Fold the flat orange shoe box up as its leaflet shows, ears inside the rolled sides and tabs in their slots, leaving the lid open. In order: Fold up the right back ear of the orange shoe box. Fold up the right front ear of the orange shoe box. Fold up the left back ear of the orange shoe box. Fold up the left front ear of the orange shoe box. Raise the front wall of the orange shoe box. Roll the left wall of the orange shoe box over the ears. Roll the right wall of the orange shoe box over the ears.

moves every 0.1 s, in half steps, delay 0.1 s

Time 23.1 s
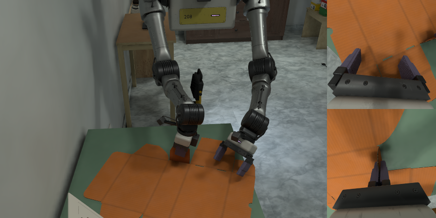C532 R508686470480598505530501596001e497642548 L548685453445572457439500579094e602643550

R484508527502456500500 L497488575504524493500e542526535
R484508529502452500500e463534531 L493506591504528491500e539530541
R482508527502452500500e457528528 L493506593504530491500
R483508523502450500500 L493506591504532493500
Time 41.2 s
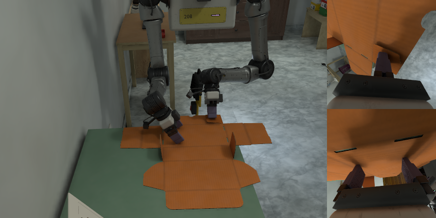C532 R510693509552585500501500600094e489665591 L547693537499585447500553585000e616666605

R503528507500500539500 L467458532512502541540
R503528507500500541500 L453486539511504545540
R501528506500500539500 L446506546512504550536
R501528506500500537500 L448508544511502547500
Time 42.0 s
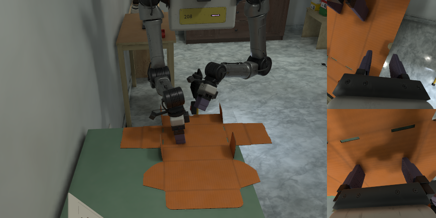C532 R510695509513599500501500600094e490665589 L534687548457580458481538591045e617666616

hold
hold
hold
hold
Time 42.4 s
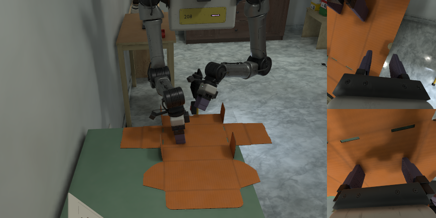C532 R510695509513599500501500600094e490665589 L534687548457580458481538591045e617666616

L483530492
L471554482
L476544477
L493514476
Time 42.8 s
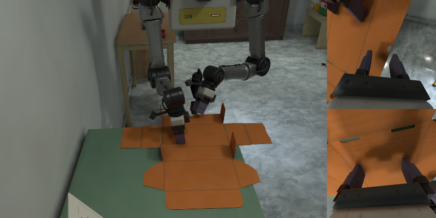C532 R510695509513599500501500600094e490665589 L530694546457580458481537591045e613667615

L502486482e500500480
L501466484e501500478
L500454480502502500500
R500500498500500500500 L500508502500500500500
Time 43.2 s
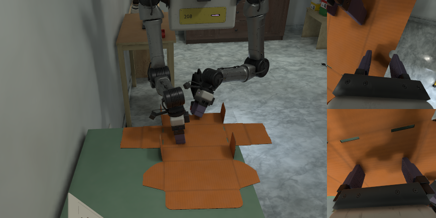C532 R510695509513599500501500600094e490665588 L530690543457581459482536591047e613667611

hold
hold
R501502504
hold
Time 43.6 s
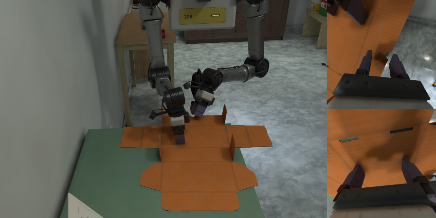C532 R510695509512599500501500600094e490665588 L529692544457581459482536591045e613667613

R500500498 L500504500498502500505
R500498492498504498500 L500506498490514498500
R497498487499506496500 L501510494483526494500
R499510494 L502510490479532494500
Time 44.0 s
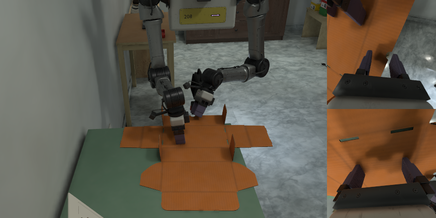C532 R510694508514599499503500600094e490664587 L529693544455579458488541591045e616666611

R500522502500502500500 L500510492481528494500e536492467
R500522508 L500506492488518498500e522494472
L502500492
L499484494502502500500
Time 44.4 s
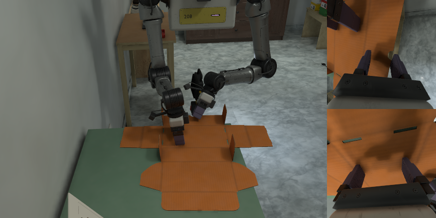C532 R510695508514599499504500600094e490664588 L530695541451576457504551586050e621665606

L499470496506500499500
L498460489510500500500
L499454484514498501496
L497454475518498500500e484496450
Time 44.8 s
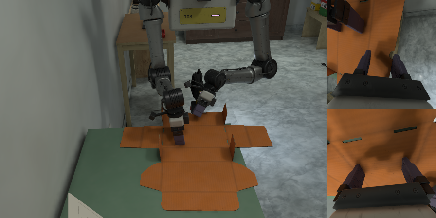C532 R510695508513599499504500600094e490664587 L529689540451579462505546589051e619665601

L496460469525500499489
L494470460533500499500
L491482455537500500472
L486498458539500500500
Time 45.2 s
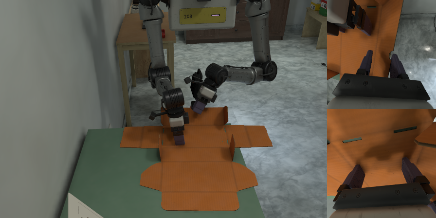C532 R510695508513599499504500600094e490664587 L529681533452585478505527596037e613663588

L487510467539500498468
L488512479533500499500
L494506489525500499500
hold
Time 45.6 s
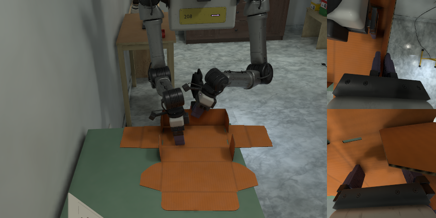C532 R510695508513599499504500600094e490664587 L526682527453588500505503600003e606662580

L498502498504500499500
hold
hold
R495474485490502498500
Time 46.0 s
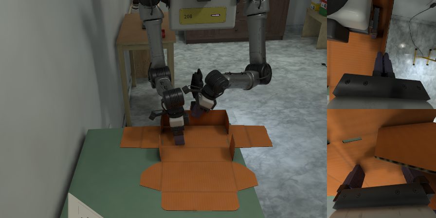C532 R510695508513599499504500600094e490664587 L526682527453588504505498600002e606661579

R489426463479504502500
R477388442460506508500
R462394437452506515500e472494480
R442444427469504514500e457488460
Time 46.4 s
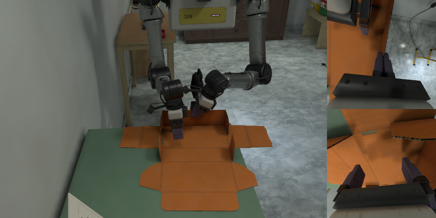C532 R507679500509598481506519598094e488663583 L526682526453588503505499600002e606661579

R426500415491500512500
R427540417502500511500
R442556433502500509500
R466562466
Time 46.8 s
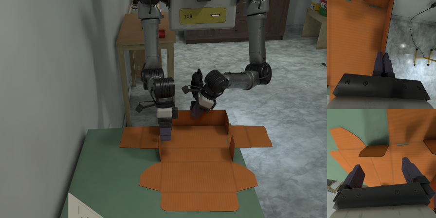C532 R493680483501596473505527596094e480659573 L526682526453588503505499600002e606661579

R487556493
R499532516502500500500
R503508527504500501500
R502484529508500500500
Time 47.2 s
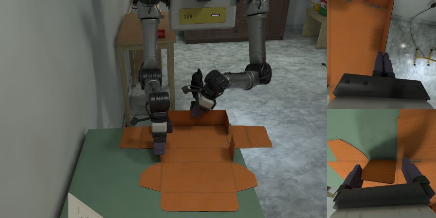C532 R490688483499597474504526597094e480660574 L526682527453588503505499600002e606661579

R502474531513500499500
R501466533518500500500
R500464539522500501500 L500502498
R501464545525500499500
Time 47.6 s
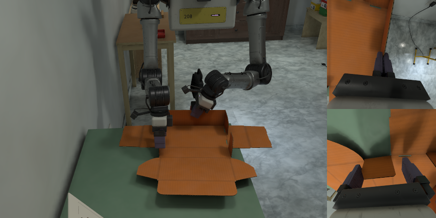C532 R490682488500599483504517598094e480660574 L526682527453588505507498600002e606661579

R502466549523500499500e483498494
R504474552518500500500e413490494
R500484557514500501500e372482498
R498496561510500500500e398488511
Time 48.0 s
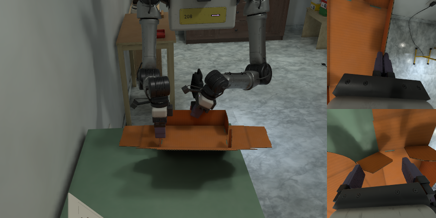C532 R491675497500600496504504600094e466658573 L526682527453588505507498600002e606661579

R502506560e439498526
R505516556e459502530
R502520549506500499500e462500527
R502522541511500498500e470498518
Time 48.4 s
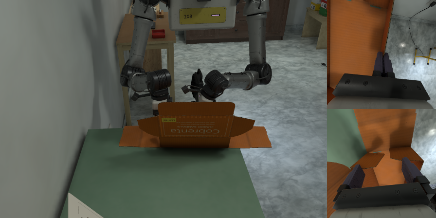C532 R491675508500600497504503600094e456658578 L526682527453588505507498600002e606661579

R503522533513500499500e480498510
R502522521e485496503
R502522511e486496499
hold
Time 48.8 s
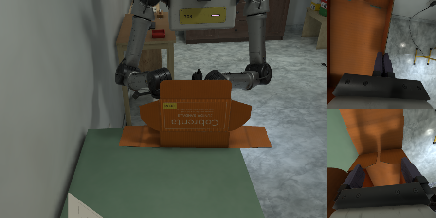C532 R491676513500600500505500600092e451656579 L526682527453588504507499600002e606661579

R501522506
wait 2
L501502496500496500528
L501500496
L501498496
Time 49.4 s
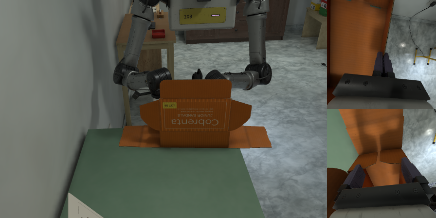C532 R491676513501600500505500600091e451656579 L526682527453588504507498600002e606661579

hold
L500496500500498500500
L502488502500500500540
R501522504 L502446502500500500540e502490480
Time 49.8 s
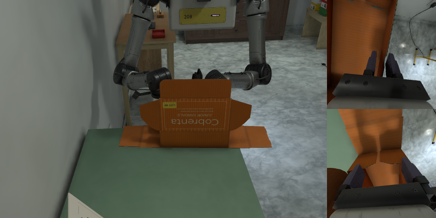C532 R491676513501600501505499600093e451656579 L526681527453588504506499600035e606661579

L508408500498502500535
L544420493489516494500
L586458489480534488500
L617490486475546483500
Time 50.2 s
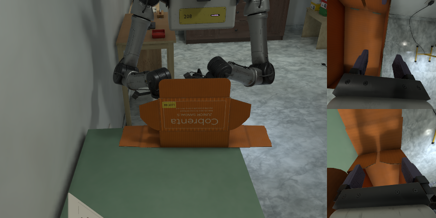C532 R491676513501600501505499600093e451656579 L534667525457590502517506598070e612658572

L628500482472552480500
L629506480472554480500
L627510479470554479500e617452496
L619514476470554479500e608448502
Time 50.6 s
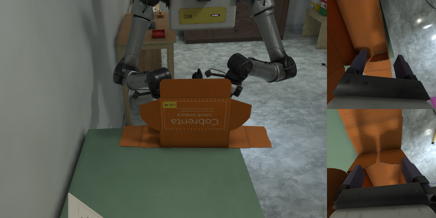C532 R491676513501600501505499600093e451656579 L560668521470595496553520582070e636650570

L610518472470554479500e596448508
L605518469468556479500
L605520467468556479500
L605524467468556479500
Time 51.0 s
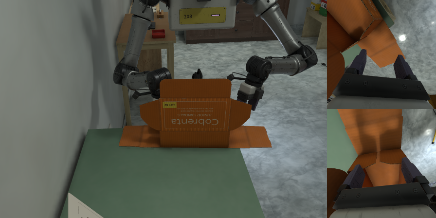C532 R491676513501600501505499600093e451656579 L582672514480597484583526549070e654639573

L605530465468556479500
L608538463468556479500
L606546461470554479500
L595566465475542483500
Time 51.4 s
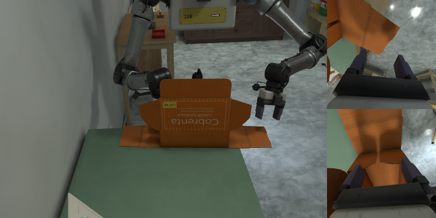C532 R491676513501600501505499600093e451656579 L603679506484594469598519508070e668629579

L577580473482528488500
L546558487491514494500
L517522495
hold
